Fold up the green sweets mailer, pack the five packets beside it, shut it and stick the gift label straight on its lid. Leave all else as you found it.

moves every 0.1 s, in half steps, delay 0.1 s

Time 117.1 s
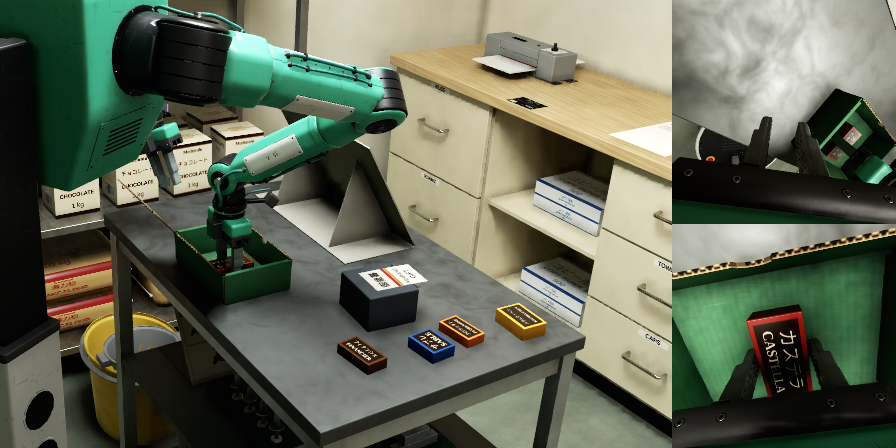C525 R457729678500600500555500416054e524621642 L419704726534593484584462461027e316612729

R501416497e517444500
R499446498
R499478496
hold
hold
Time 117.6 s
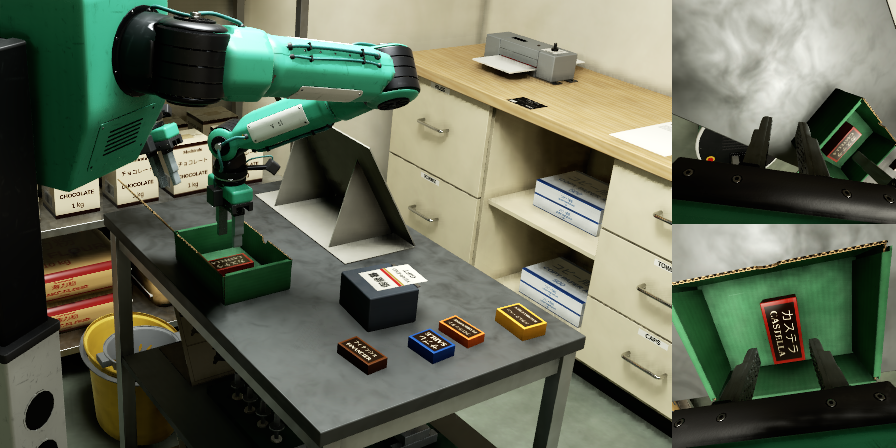C525 R457712679500600500555500416054e528610641 L419704726534593484584462461027e316612729

R509470495500500500515
R522440489500502500500
R555434475500508500500e546450448
R587450458500512500500e559452419
R609460449500516500500e563458396
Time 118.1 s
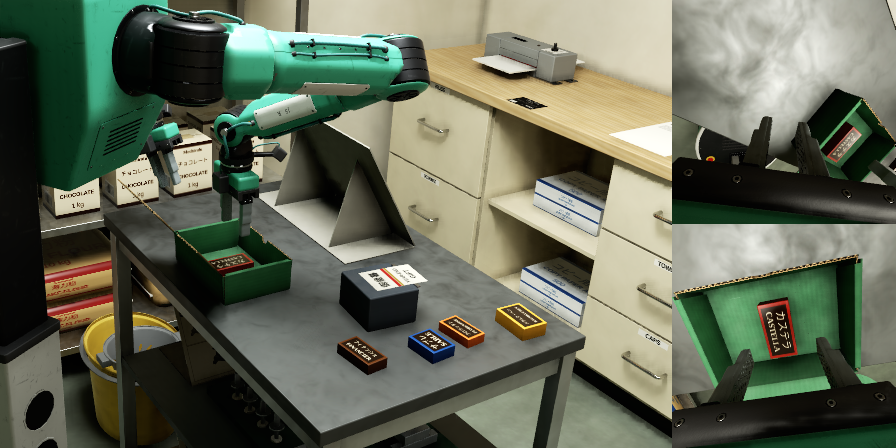C525 R462703677500600500553500415069e533604636 L419704726534593484584462461027e316612729

R613466448498516501500e560462384
R615466447498516501500e550466380
R611466449500516500500e542468376
R611464449499516498500e533472376
R611466449499516498500e520480374
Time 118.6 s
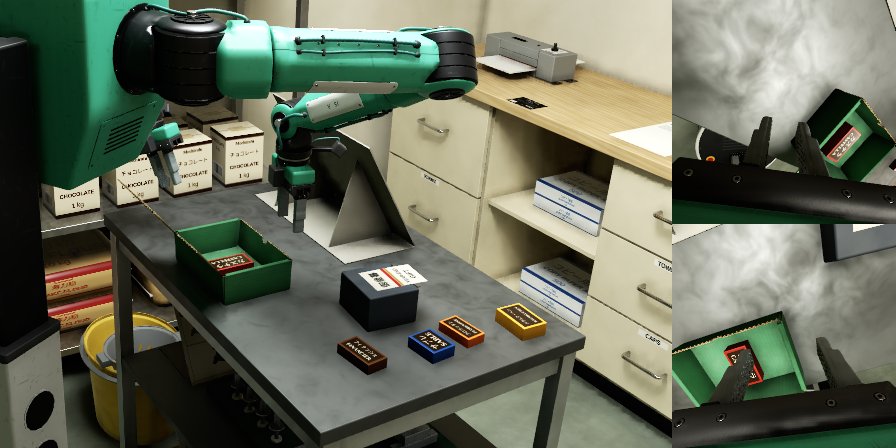C525 R491694663500600500540500408069e548594605 L419704726534593484584462461027e316612729

R612474450499520498500e512490382
R611490449500526500500e507508386
R608510452500538500500e498518400
R608528452500552500500e494514423
R606542453499560498500
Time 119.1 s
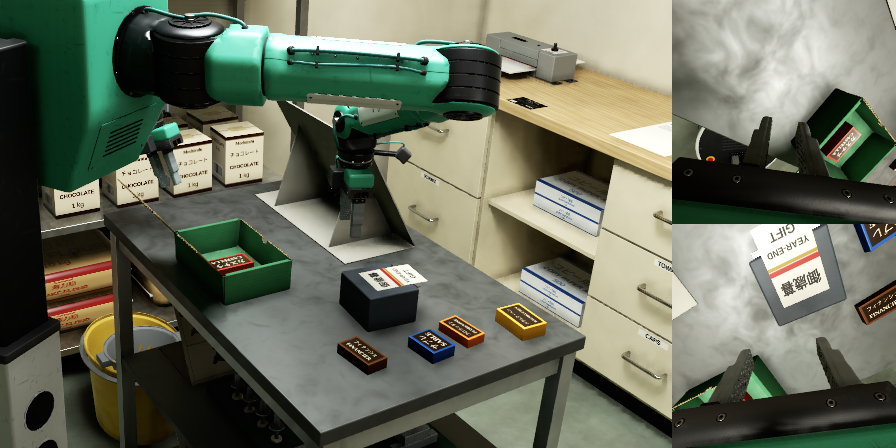C525 R520690650500600501519501402069e551593573 L419704726534593484584463461027e316613729

R606546453499562498500
R604548453499560498500
R606548453500560500500
R605548451500560500500
R605548451500562500500
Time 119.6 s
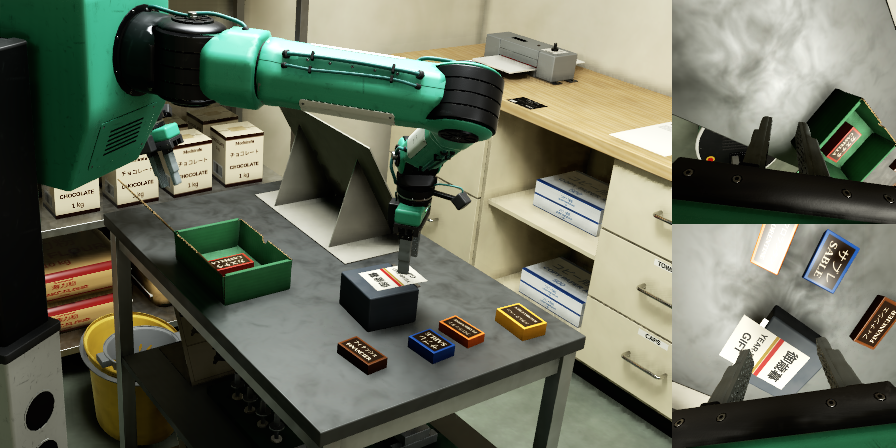C525 R549702638500600500465500406069e549596560 L419704726534593484584463461027e316612729

R606548453499562498500
R597544458501556497500e503508514
R560526472501536497500e503504514
R522506489e502500510
hold
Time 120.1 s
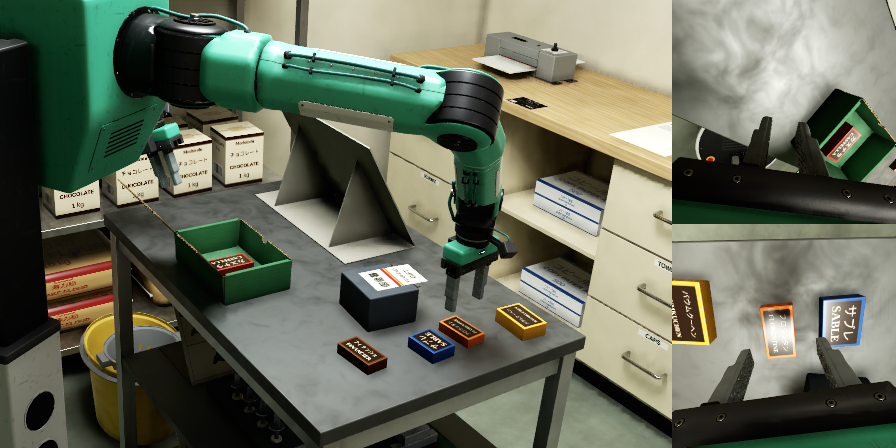C525 R574714627500600500425500434069e549598560 L420704726534593484584463461027e316613729

hold
hold
hold
hold
R496496500
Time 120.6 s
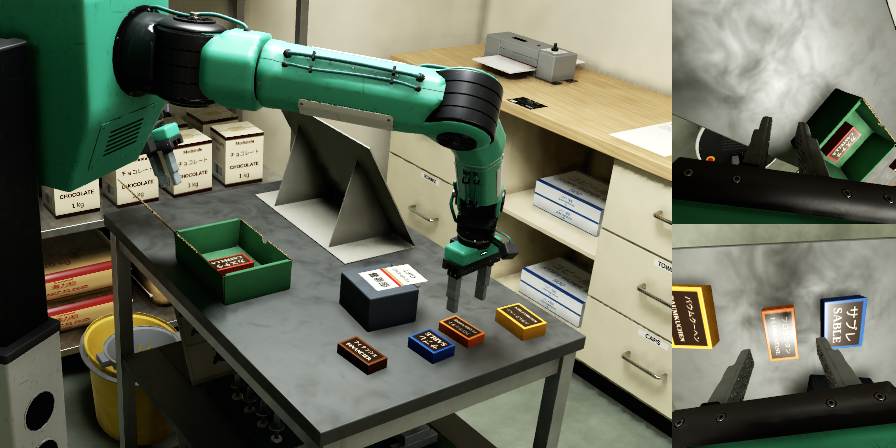C525 R574714626500600500425500434069e549598560 L419704726534593484584463461027e316612729

R494496500
hold
hold
hold
R500524504500506500500
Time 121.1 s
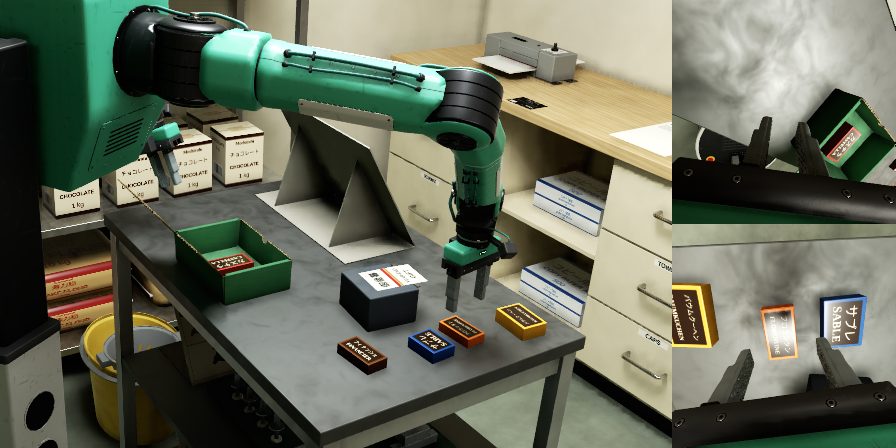C525 R573714627500600500425500434069e549598560 L419704726534593484584463461027e316612729

R501550508500510500500
R499562509500510500500
R500554506500506500500
R499548503
R497542499
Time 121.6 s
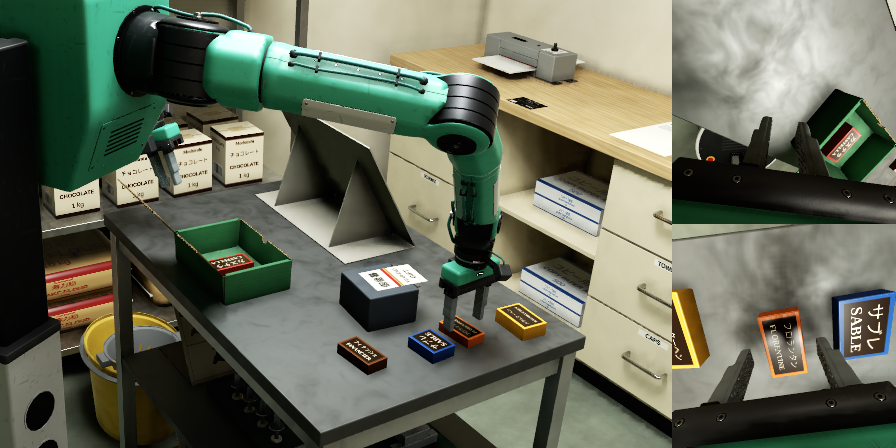C525 R574727629500600500421500439069e550603569 L420704726534593484584463461027e316612729

R497524497
R497506499
hold
hold
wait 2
R497498499500500500497
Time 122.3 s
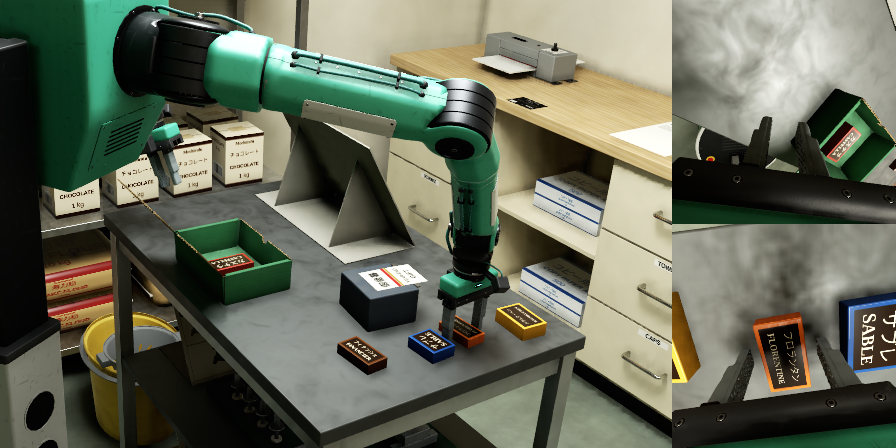C525 R574731628500600500421500439069e550606572 L419704726534593484584463461027e316612729

hold
R497496499500500500497
R497496499
R497496499500502500497
hold
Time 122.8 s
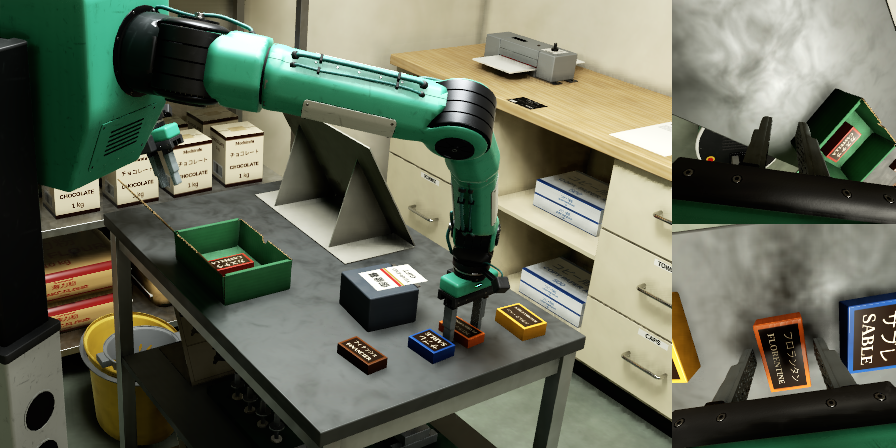C525 R574731628500600500421500439063e550606572 L419704726534593484584463461027e316612729

R497498499500500500497
hold
R497498499500500500497
hold
R497496499499500498497
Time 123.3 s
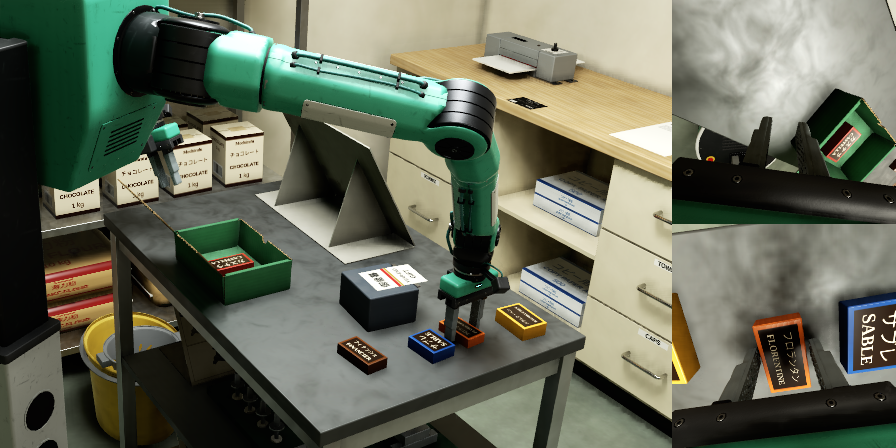C525 R574731628500600500420500439054e550606572 L419704726534593484584463461027e316612729

hold
R497496499502500499497
hold
R497498499500500500497
hold
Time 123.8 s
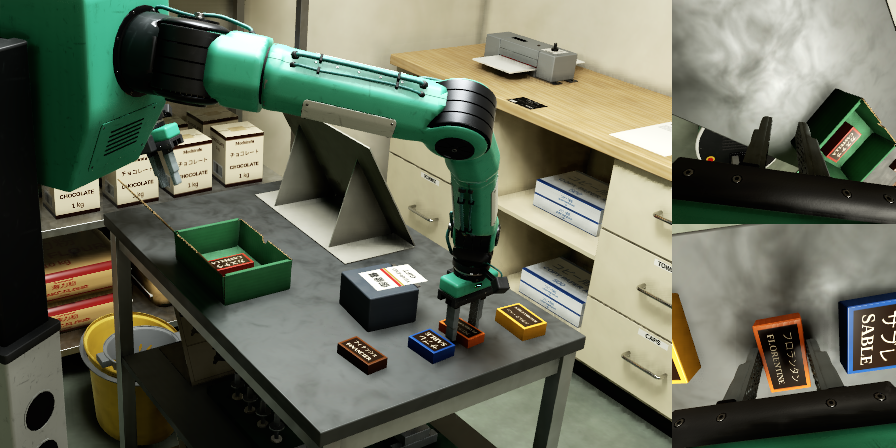C525 R574731628500600500420500440048e550606572 L419704726534593484584463461027e316612729

R498498501500500500497
hold
R497496499500500500497
R497496499500500500497
R497498499500500500497
R497498499500500500497
R497496499500500500497
